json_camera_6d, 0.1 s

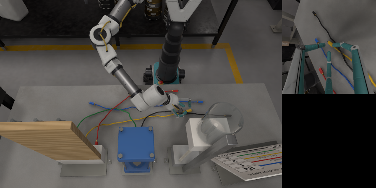R 250 77 1015, 65 25 71, -73 46 51, 30, tips 0 -22 200, 18 11 200, -18 10 200. Base. Camera 1738, 0 -50 -87
{"arm": {"position": [0.250, 0.077, 1.015], "rotation": [0.205, 0.850, -0.484, -0.728, 0.463, 0.505], "gripper": 0.030, "thumb": [0.000, -0.022, 0.200], "index": [0.018, 0.011, 0.200], "middle": [-0.018, 0.010, 0.200]}, "base": [0.000, 0.000, 0.000]}

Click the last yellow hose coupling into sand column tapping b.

{"arm": {"position": [0.255, 0.076, 1.025], "rotation": [0.199, 0.852, -0.485, -0.728, 0.459, 0.509], "gripper": 0.040, "thumb": [0.000, -0.027, 0.200], "index": [0.023, 0.013, 0.200], "middle": [-0.022, 0.013, 0.200]}, "base": [0.000, 0.000, 0.000]}
